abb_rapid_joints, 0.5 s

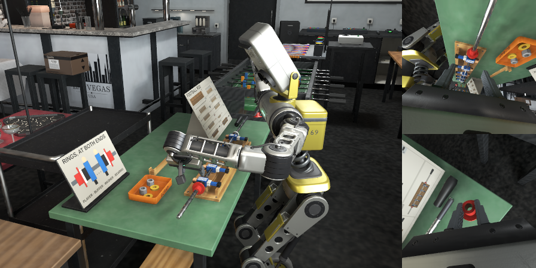R joints -12 139 -109 122 93 49 -120, 26 -604 71, 36 -39 -85, -87 -46 -16, 26. L joints 103 69 -97 88 134 -94 -88, 404 291 171, -22 -60 -77, 94 -35 0, 60. Torso joints 346. Base. Camera 391 1353 740, -1 -93 -38, -100 2 0
T_ROB_R: MoveAbsJ [-12.2,138.6,-109.0,122.1,93.0,49.2,-120.2], vmax, fine, tool0;
T_ROB_R: g_MoveTo 25.7;
T_ROB_L: MoveAbsJ [102.6,68.8,-96.8,88.4,134.5,-94.4,-87.5], vmax, fine, tool0;
T_ROB_L: g_MoveTo 60.3;
Set_torso [345.5];
Set_base [0.0,0.0,0.0];

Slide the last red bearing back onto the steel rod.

T_ROB_R: MoveAbsJ [-36.1,134.7,-99.2,97.9,59.5,68.4,-52.3], vmax, fine, tool0;
T_ROB_R: g_MoveTo 0.0;
